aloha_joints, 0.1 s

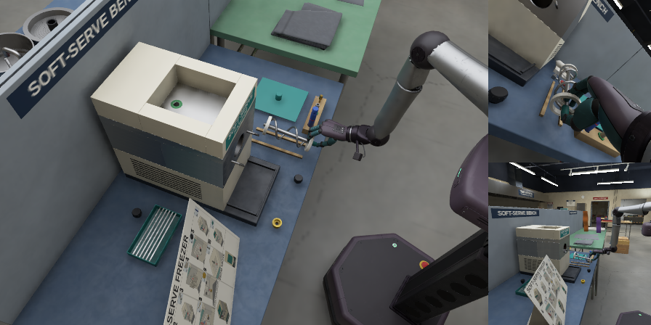R joints 22 95 5 85 -38 -64 -4, 579 -31 91, 47 15 -87, 83 26 49, 22, tips 14 23 124, 23 62 123, 5 57 122, -10 43 56, -22 42 51. Torso joints 902. Base. Camera 296 805 1188, 32 -45 -83, -77 -63 4
[0.388, 1.661, 0.079, 1.491, -0.665, -1.122, -0.078, 0.23, 0.014, 0.023, 0.124, 0.023, 0.062, 0.123, 0.005, 0.057, 0.122, -0.010, 0.043, 0.056, -0.022, 0.042, 0.051, 0.902, 0.000, 0.000, 0.000]

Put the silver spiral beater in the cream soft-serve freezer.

[0.358, 1.562, 0.118, 1.703, -0.590, -1.192, -0.184, 0.07, 0.019, 0.059, 0.110, 0.021, 0.048, 0.119, 0.005, 0.050, 0.119, -0.010, 0.043, 0.056, -0.022, 0.042, 0.051, 0.903, 0.000, 0.000, 0.000]
